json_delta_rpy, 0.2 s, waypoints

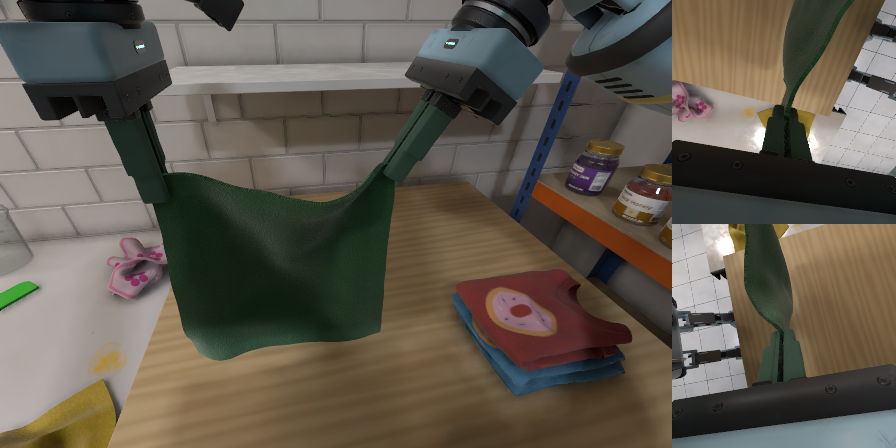R 486 -114 1142, -2 52 -85, 100 1 -2, 2. L 481 111 1139, 1 0 -100, -100 -4 -1, 3. Base. Head -9 34. Camera 223 -13 1260, 82 -12 -57, -15 -99 0

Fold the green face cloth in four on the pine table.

{"right": {"position": {"x": -0.1, "y": -1.0, "z": -0.2}, "rotation": {"roll": 0.0, "pitch": -1.2, "yaw": 2.2}, "grip": 0.00}, "left": {"position": {"x": -0.3, "y": 0.2, "z": 0.8}, "rotation": {"roll": 0.3, "pitch": 0.4, "yaw": 0.1}, "grip": 0.04}, "head": {"pan": -0.1, "tilt": 0.0}}
